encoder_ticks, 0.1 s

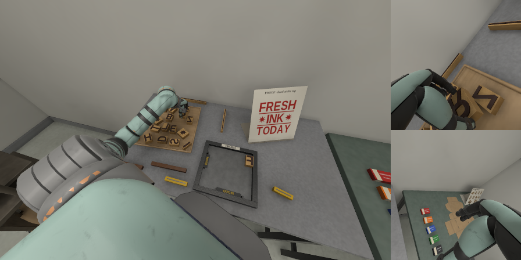R joints 154 78 -109 95 -128 131 -154, 398 -303 1460, 0 0 -100, 77 -64 0, 81, tips 13 -10 103, 18 89 104, 3 90 105. L joints 9 42 3 106 57 -91 49, 461 414 956, 0 0 -100, -98 -20 -1, 30, tips 13 -10 104, 12 -67 106, 5 -38 53. Torso joints 348. Base. Head 35 50. Camera 72 45 1472, 50 37 -79, 58 -81 -2
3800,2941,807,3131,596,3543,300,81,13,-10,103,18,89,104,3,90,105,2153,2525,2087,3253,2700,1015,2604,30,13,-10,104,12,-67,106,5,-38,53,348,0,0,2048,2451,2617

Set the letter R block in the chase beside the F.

3800,2941,807,3131,596,3542,300,81,13,-10,103,18,89,104,3,90,105,2151,2541,2073,3263,2761,1045,2512,14,14,-28,102,14,-50,103,5,-37,54,348,0,0,2048,2451,2617
